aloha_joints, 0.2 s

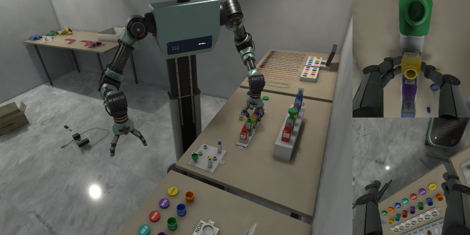R joints 0 37 109 39 -105 -90, 410 -387 222, 0 0 -100, -21 98 0, 126, tips 0 -75 146, 12 74 147, -12 74 147. L joints -42 30 117 24 -71 59, 197 340 66, 1 -1 -100, -70 -71 0, 32, tips 0 25 144, 12 -25 146, -12 -25 146. Torso joints 901. Base. Camera 1266 -302 897, -82 14 -55, 23 97 -9
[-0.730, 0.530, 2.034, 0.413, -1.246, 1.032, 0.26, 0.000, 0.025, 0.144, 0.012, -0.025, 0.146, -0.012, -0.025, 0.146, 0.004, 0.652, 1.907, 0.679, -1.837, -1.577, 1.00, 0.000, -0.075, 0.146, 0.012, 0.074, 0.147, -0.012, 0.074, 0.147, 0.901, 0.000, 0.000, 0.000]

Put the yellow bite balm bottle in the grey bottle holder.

[-0.722, 0.517, 2.012, 0.407, -1.236, 1.017, 0.14, 0.000, 0.005, 0.137, 0.012, -0.008, 0.141, -0.012, -0.010, 0.141, 0.004, 0.651, 1.907, 0.678, -1.838, -1.577, 1.00, 0.000, -0.075, 0.146, 0.012, 0.074, 0.147, -0.012, 0.074, 0.147, 0.901, 0.000, 0.000, 0.000]
